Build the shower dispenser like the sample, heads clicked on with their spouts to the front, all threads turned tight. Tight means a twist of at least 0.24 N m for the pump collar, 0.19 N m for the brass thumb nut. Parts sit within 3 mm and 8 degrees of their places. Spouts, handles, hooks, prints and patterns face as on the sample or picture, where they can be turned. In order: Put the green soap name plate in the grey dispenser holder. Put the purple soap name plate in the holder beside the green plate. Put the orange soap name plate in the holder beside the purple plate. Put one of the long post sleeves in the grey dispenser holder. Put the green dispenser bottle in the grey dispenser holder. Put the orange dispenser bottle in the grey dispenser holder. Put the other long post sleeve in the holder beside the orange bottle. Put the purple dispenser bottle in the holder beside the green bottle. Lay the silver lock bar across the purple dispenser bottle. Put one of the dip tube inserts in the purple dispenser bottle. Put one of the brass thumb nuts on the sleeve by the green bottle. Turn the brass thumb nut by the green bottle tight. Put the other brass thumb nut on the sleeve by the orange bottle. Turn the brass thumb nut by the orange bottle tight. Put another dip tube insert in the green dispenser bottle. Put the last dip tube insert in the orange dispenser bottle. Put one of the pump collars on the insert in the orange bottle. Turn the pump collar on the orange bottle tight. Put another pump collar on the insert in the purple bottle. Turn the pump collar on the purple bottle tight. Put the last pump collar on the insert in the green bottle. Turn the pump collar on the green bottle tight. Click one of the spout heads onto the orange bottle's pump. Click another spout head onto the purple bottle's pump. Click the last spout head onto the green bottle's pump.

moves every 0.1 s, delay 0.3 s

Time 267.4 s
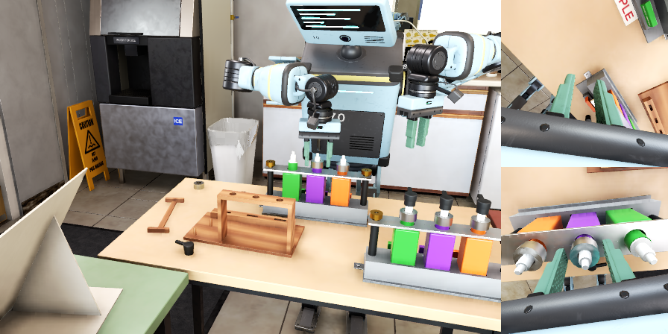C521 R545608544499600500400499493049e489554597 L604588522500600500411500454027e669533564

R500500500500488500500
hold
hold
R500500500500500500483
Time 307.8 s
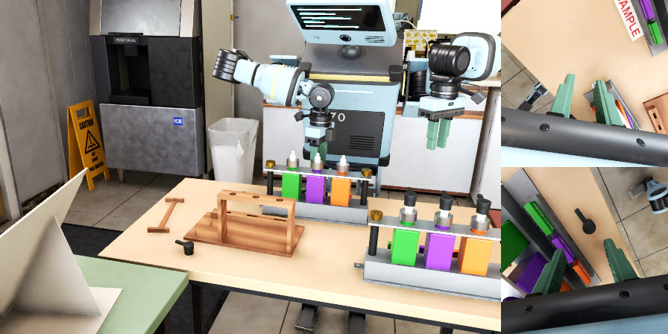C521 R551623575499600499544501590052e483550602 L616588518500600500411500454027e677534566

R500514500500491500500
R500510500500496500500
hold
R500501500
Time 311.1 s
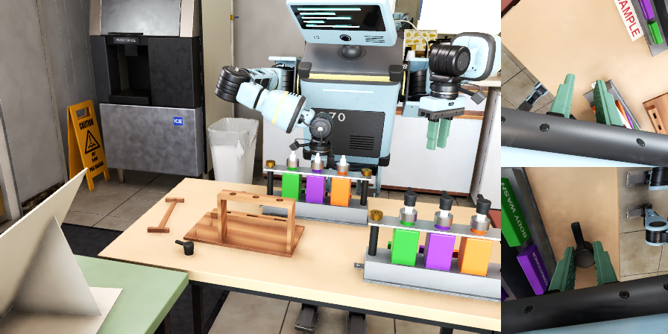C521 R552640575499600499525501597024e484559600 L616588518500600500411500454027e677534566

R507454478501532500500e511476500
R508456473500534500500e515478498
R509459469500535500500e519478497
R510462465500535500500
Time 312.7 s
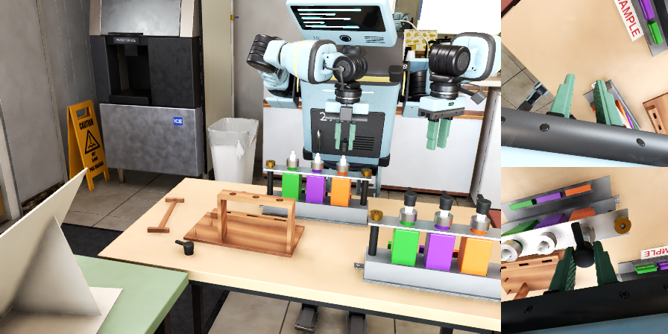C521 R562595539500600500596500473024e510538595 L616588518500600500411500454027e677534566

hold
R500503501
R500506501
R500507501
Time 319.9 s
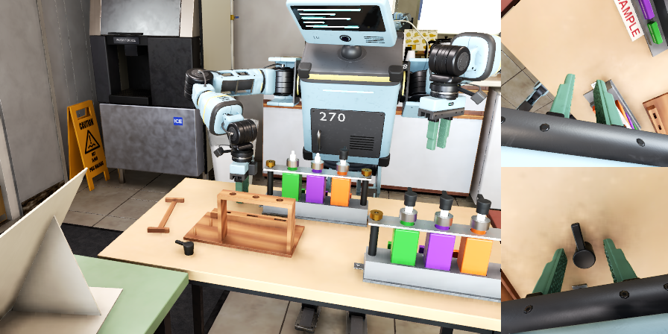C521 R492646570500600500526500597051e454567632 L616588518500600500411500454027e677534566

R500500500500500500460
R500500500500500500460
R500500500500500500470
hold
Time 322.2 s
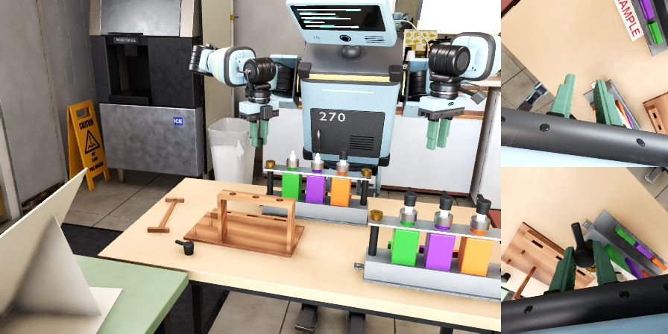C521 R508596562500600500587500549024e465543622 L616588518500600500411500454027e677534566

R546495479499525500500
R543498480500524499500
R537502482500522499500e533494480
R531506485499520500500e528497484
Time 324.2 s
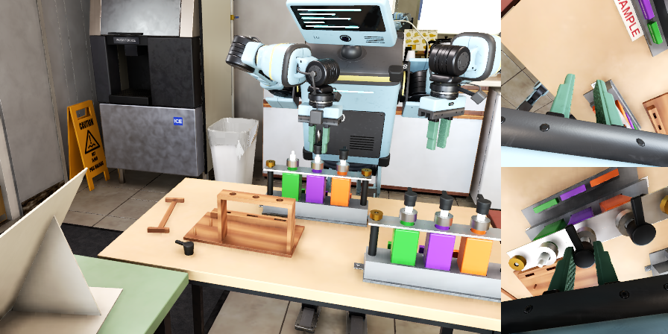C521 R545599544499600500591500458025e493538601 L616588518500600500411500454027e677534566

hold
hold
R500509500
R500512500
R500515501
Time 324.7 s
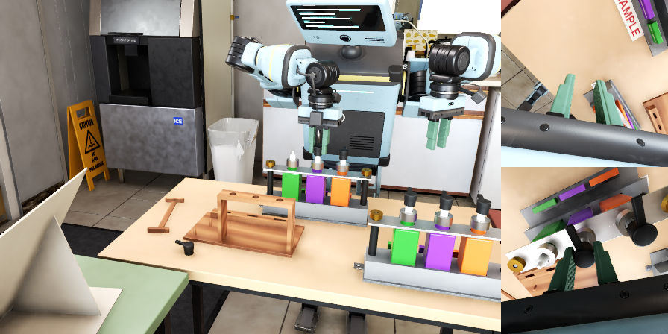C521 R545599544499600499591500458025e493538600 L616588519500600500411500454027e677534566

R500516501e499504499
R500515500e500503499
R500513500501500500500
hold
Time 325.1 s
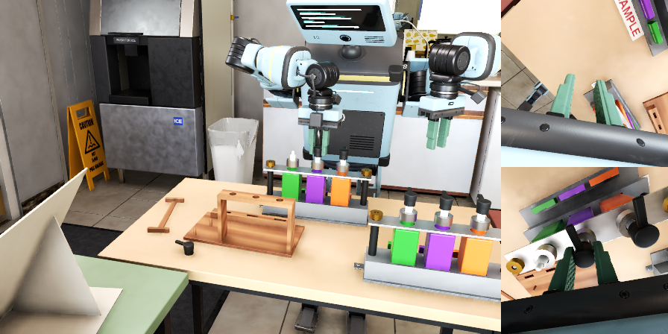C521 R545600544500600499591500458025e493539600 L616588519500600500411500454027e677534566

hold
R500509500
R500505500
R500501500
R500498501
hold
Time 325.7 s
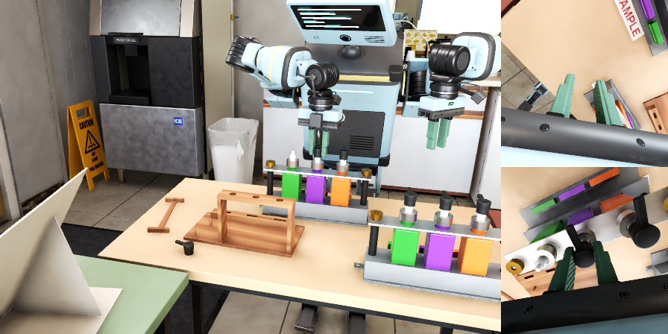C521 R545600544499600499590500457025e493538600 L616588519500600500411500454027e677534566

R500498500
hold
hold
R500498500500500500514
hold
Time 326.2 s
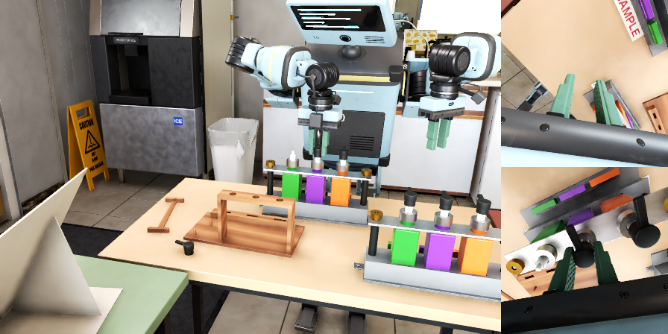C521 R545600544499600499591500458025e493538600 L616588518500600500411500454027e677534566

hold
hold
hold
hold
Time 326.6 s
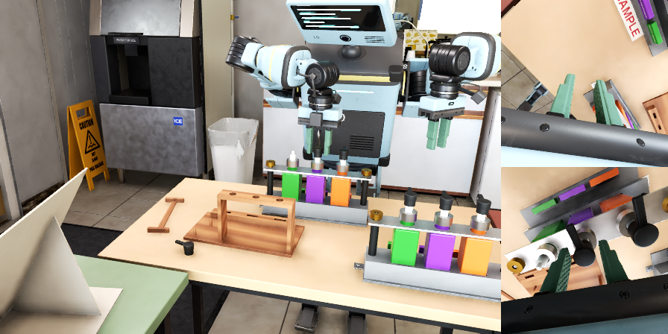C521 R545600544500600499591500458039e493538601 L616588518500600500411500454027e677534566

R500495500
R500489500
R500481500
R500478500
R500482501
R500489500
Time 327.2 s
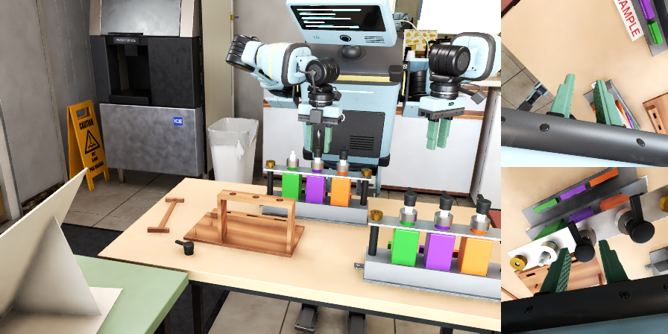C521 R545595544500600499591500457039e494537601 L616588518500600500411500454027e677534566

R500494500
hold
hold
hold
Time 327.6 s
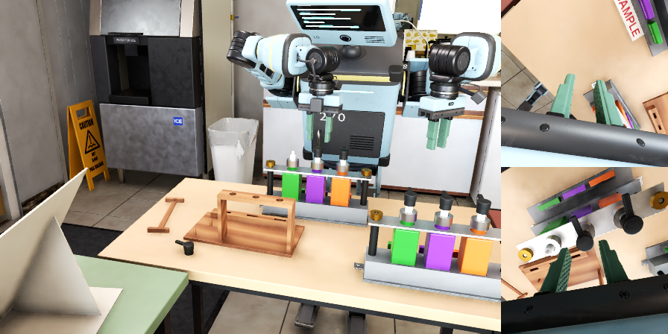C521 R545589544500600499591500457039e494535602 L616588518500600500411500454027e677534566

B503498503
B514494510
B528488520
B541483529
L498503496501500499500 B549479535
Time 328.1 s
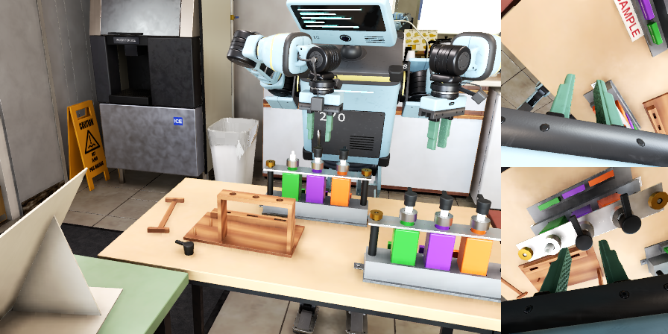C521 R546589543499600499591500459039e493535599 L617588518500600500412500453027e677534565

L499501498 B552478536
B548479534
B540483529
B527488520
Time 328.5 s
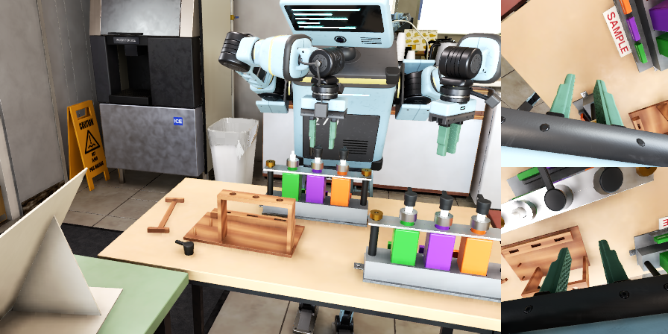C521 R545590521500600499595500468039e488535572 L618588503501600501417501445027e673534556

B513495509
hold
hold
hold
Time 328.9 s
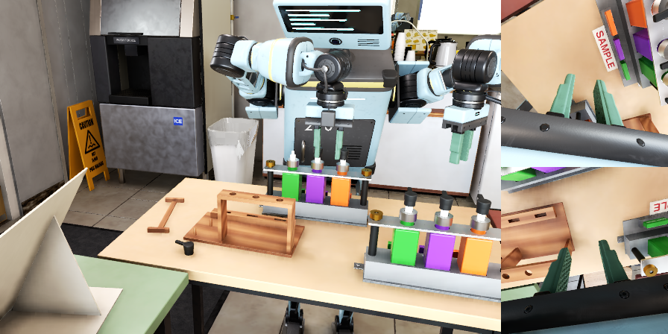C521 R545590506500600500596500474039e486535555 L619589493501600501420501440027e672534551

hold
hold
hold
hold
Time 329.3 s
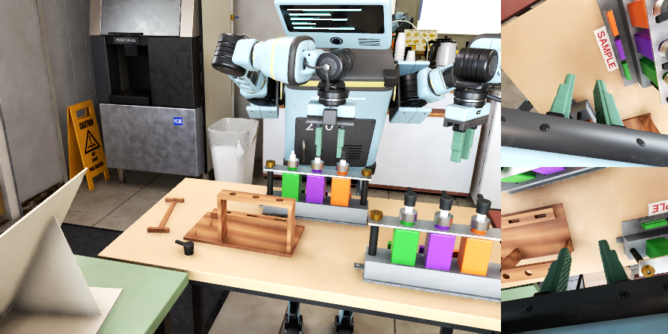C521 R546589508500600499596500474039e486535556 L620588494501600500420501440027e672534551

R500500500
hold
R500500500500500500512
R499496500500499500500
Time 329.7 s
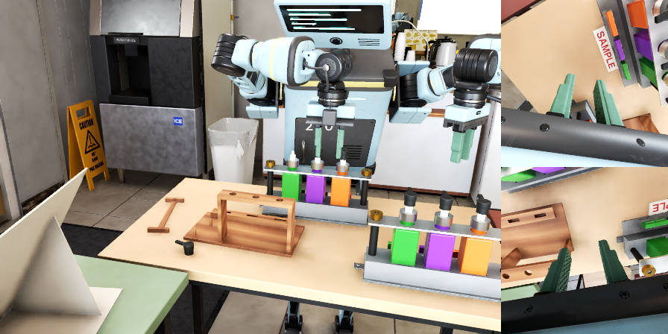C521 R546589508500600499596500474039e486535555 L620588494501600500420501440027e672534551

R498492500500497500500
R489491498500494500500
R477493495500490500500
R465498492500487500500
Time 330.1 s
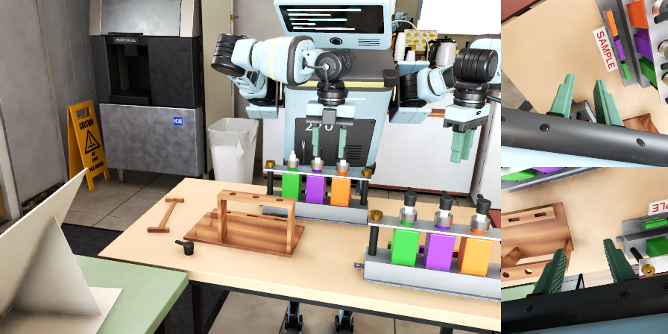C521 R545588508500600499597500476051e486534556 L620588494501600501420501440027e672534551

R456503491500484500500e473507507
R452507490500483500500e471508509
R451509490500483500500e472510509
R451511490500484500500e474513508
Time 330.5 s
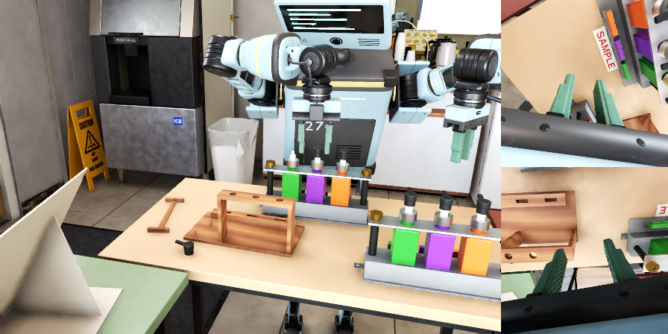C521 R532587505500600499600500494051e476536558 L620588494501600501420501440027e672534551

R450511490500484501500e476514508
R450511490500484501500e478511510
R451512490500484500500
R452515490500484500500
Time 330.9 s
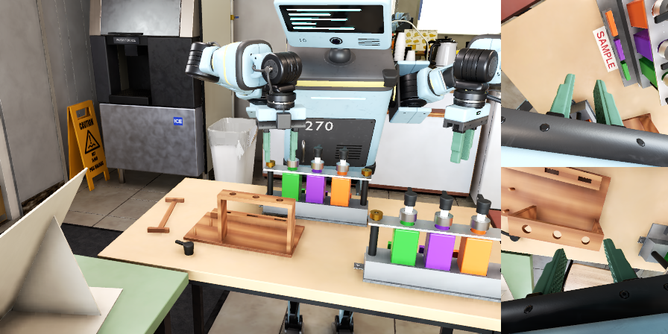C521 R510591500500600499598500519051e465541562 L620588494501600501420501440027e672534551

R453517490500484500500
R453520490500483501500
R455522490500483501500e490512505
R458527491500483500500
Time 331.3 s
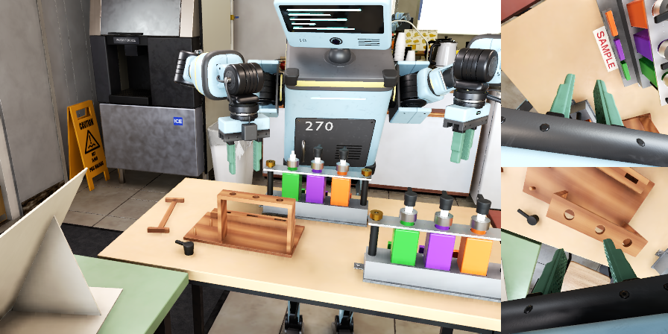C521 R489597496500600500591500542051e457547566 L620588494501600500420501440027e672534551

R461531492500482500500
R465536493500482500500
R470539493499483500500
R479539495499485500500
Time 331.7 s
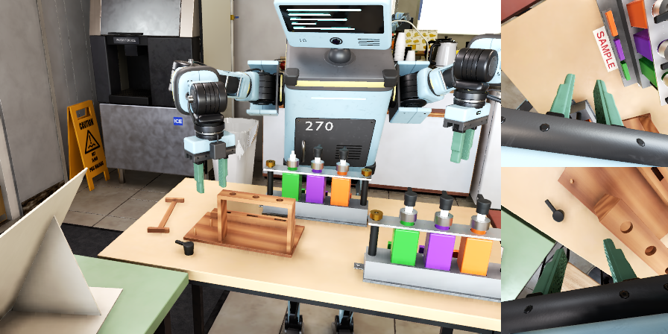C521 R471609492500600500577500564051e453554567 L620588494501600500420501440027e672534551

R486537497499488501500e500515497
R492532498500491501500
R497526499500493500500
R499518500500495500500
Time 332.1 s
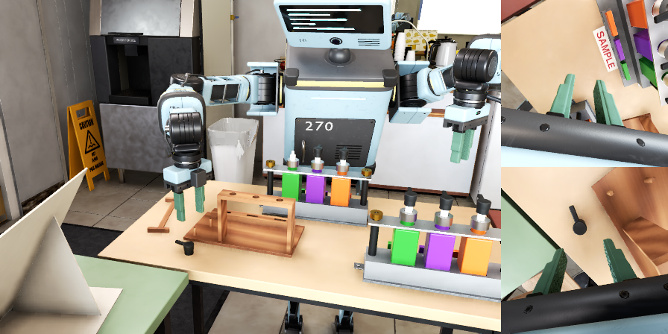C521 R461625490500600500561500579051e452563566 L620588494501600500420501440027e672534551

R499512500
R500506500
hold
hold
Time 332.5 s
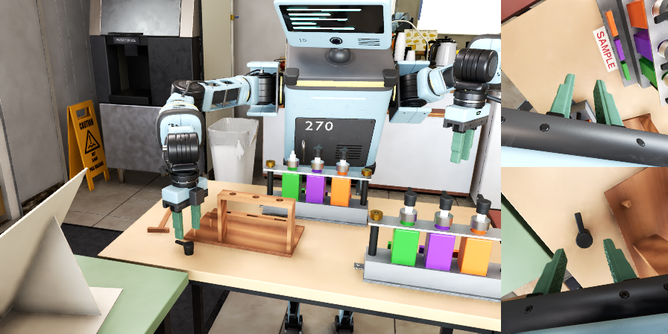C521 R460634490500600500555500584051e452567565 L620588494501600501420501440027e672534551

R500504500
R500508500
R500515500500499500500
R500519499
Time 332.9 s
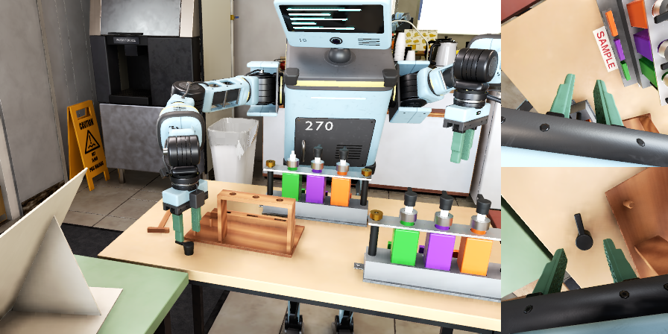C521 R460635490500600500555500584051e453568565 L620588494501600501420501440027e672534551

R500519500
R500515500
R500511500
R500507500
